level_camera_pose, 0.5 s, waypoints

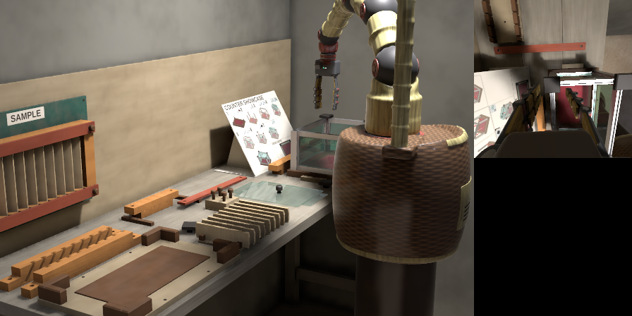R 359 472 2723, -1 100 0, 86 0 -51, 58. Base. Camera 1556, 0 25 97, 100 1 0
R590618931499600500586500449058 B500500500

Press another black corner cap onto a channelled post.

R579614885500600499588500452061
